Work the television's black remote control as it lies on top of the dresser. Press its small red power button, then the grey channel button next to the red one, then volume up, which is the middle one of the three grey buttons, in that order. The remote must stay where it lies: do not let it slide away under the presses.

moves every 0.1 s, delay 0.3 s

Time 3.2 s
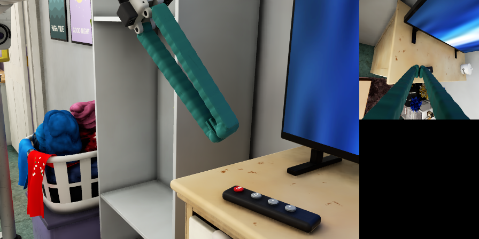C515 R523552416556576467539441429000e351500509

hold
hold
hold
hold
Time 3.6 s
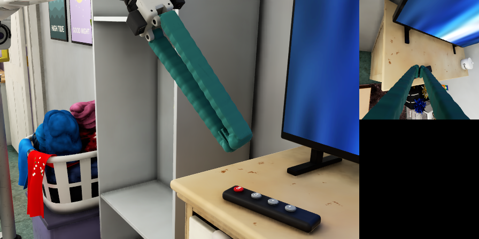C515 R528554412556576467531443424000e357502505

R506510488
R511519476
R512526474
R508522482
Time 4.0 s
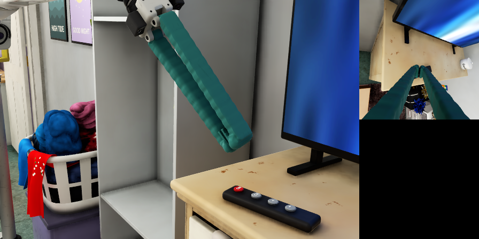C515 R528554412557575466531443424000e356502506

R504519489
R501515496
R499511500
R500511500
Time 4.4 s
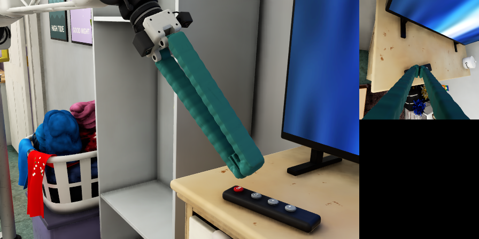C515 R532563403556576467532443424000e362504500

R500507500
R500502500
R500496500
R501490499
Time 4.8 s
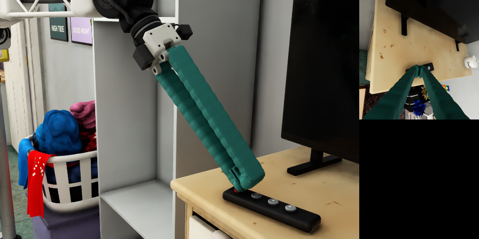C515 R532569402557575466531443424000e361504501

R504487496
R509489492
R515495487
R518500484
